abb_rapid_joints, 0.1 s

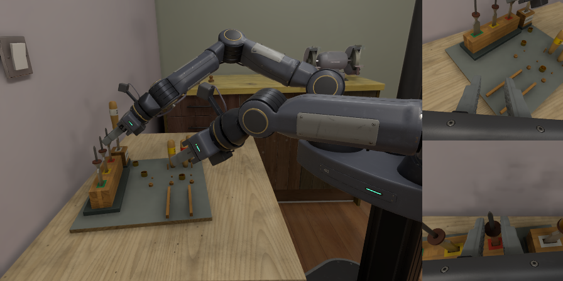R joints 49 51 46 80 61 -35 78, 680 -487 146, 72 -36 -59, -45 -89 0, 21. L joints 15 76 69 82 106 -33 -9, 594 -139 191, 32 -77 -55, -92 -38 0, 31. Torso joints 508. Base. Camera 833 378 436, -48 -80 -35, -85 52 -3
T_ROB_R: MoveAbsJ [49.1,51.5,46.2,79.6,60.7,-35.4,78.4], vmax, fine, tool0;
T_ROB_R: g_MoveTo 20.7;
T_ROB_L: MoveAbsJ [15.3,75.7,68.7,81.9,105.9,-32.8,-9.1], vmax, fine, tool0;
T_ROB_L: g_MoveTo 31.2;
Set_torso [508.0];
Set_base [0.0,0.0,0.0];

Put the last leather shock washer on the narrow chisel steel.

T_ROB_R: MoveAbsJ [49.0,51.5,46.1,79.5,61.2,-35.4,78.1], vmax, fine, tool0;
T_ROB_R: g_MoveTo 40.7;
Set_base [-0.1,-0.1,0.0];
